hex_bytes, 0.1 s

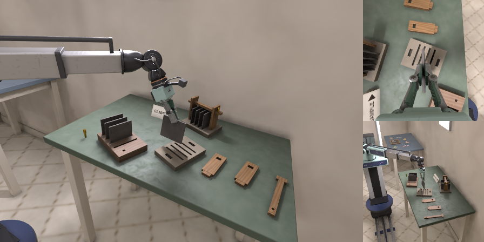R 7 373 665, 44 87 -22, -41 -2 -91, 5. Base. Camera 1370, 5 50 87, 100 -9 0

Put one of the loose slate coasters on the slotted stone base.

85D7A284D7928288D1FFF800800800
